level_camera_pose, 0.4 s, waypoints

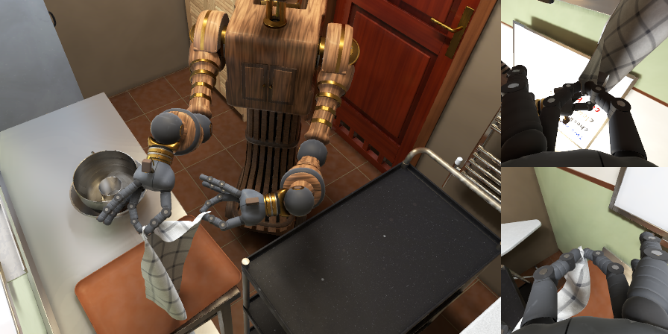R -235 778 472, -17 39 -91, -98 -14 13, 0, tips 0 -14 146, 23 86 141, 0 4 148, -23 84 142. L -107 868 564, -99 7 -11, 12 28 -95, 0, tips 0 8 146, 23 -88 140, 0 -7 148, -23 -88 140. Camera 1180, 0 77 64, 100 0 0
R441694368483539409402486513000t500500500i500500500m500500500r500500500 L473717391401507489512528405000t500500500i500500500m500500500r500500500

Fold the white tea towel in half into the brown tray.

R436701355475540412404480518000t500511495i500494503m500484492r500494503 L477707386405529485523526406000t500473483i500504502m500540471r500504502
